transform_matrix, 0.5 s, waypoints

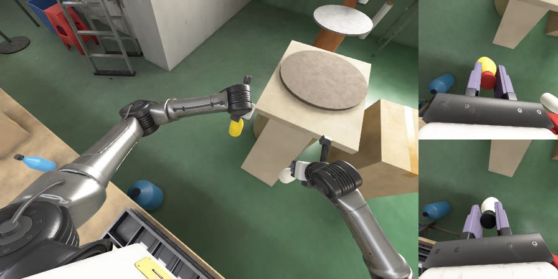R 527 -139 346, 41 19 -89, 42 -91 0, 25. L 605 142 370, 46 4 -89, 8 -100 0, 25. Base. Camera 213 34 883, 38 25 -89, 55 -83 0
right matrix: 0.811 0.420 0.407 0.527 0.377 -0.907 0.186 -0.139 0.447 0.002 -0.894 0.346; gripper: 0.025
left matrix: 0.884 0.080 0.461 0.605 0.070 -0.997 0.038 0.142 0.462 -0.001 -0.887 0.370; gripper: 0.025
base: 0.000 0.000 0.000

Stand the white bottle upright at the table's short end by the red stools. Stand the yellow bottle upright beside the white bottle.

right matrix: 0.811 0.420 0.406 0.526 0.377 -0.907 0.186 -0.138 0.447 0.002 -0.895 0.346; gripper: 0.001
left matrix: 0.884 0.080 0.461 0.605 0.070 -0.997 0.038 0.143 0.462 -0.001 -0.887 0.370; gripper: 0.000
base: 0.001 -0.007 -0.032
